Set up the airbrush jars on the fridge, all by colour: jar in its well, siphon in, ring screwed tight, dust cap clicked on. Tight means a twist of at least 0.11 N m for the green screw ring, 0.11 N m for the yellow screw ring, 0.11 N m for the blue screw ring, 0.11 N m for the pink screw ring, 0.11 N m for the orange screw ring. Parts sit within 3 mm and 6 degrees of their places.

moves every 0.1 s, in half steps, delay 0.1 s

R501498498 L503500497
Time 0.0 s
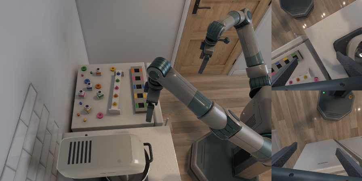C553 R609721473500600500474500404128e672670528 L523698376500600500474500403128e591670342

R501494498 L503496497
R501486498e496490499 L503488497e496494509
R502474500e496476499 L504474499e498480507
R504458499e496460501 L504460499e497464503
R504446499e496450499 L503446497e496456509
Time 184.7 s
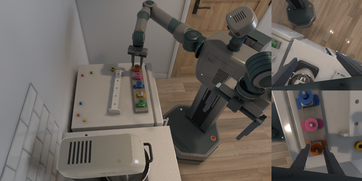C553 R509759503499600500400499494046e530691585 L578653333500600500564500423128e658616333

R504498498500358500500
R502498498500358500500
R502498500500374500484
R502498500500452500500
R502498500500540500500e498506498 Le496500498
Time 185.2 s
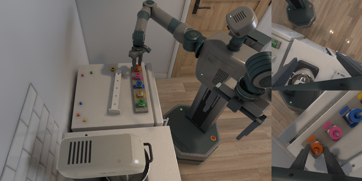C553 R509759503499600500443500418038e530690586 L579653333500600500564500423128e658616333

R502498500500604500500
R502498500500630500500
R502500500500638500500
R502500500500638500500
R502500500500640500500
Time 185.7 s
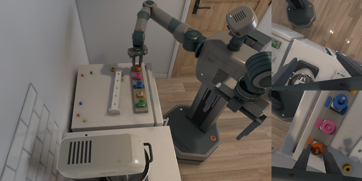C553 R509759503500600500402500482038e530691585 L579653333500600500564500423128e658615333

R502500500500640500500
R502500500500640500500e496504498
R502500500500638500500
R502500500500638500500
R502500500500638500500
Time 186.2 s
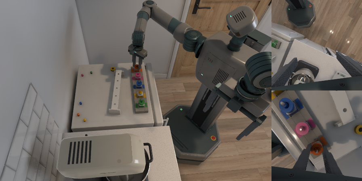C553 R509759503501600500441500581038e530691585 L579653333500600500564500423128e658616333

R504500500500640502500
R504500500500640502500
R502500500500640500500e496504498
R502500500500634500500
R502500500500616500500
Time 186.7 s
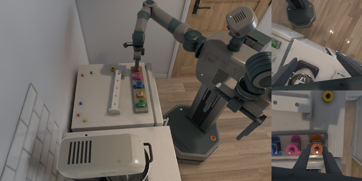C553 R509759503501600500538500592038e530691585 L579653333500600500564500423128e658616333

R502500500500592500500
R502500500500576500500
R502500500500570500500
R502500500500570500500
R504498500500566500500
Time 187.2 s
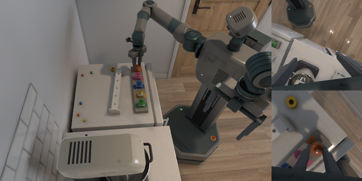C553 R509759503500600500581500558037e530691586 L579653333500600500564500423128e658616333

R502498498500548500500
hold
R502498500
hold
hold
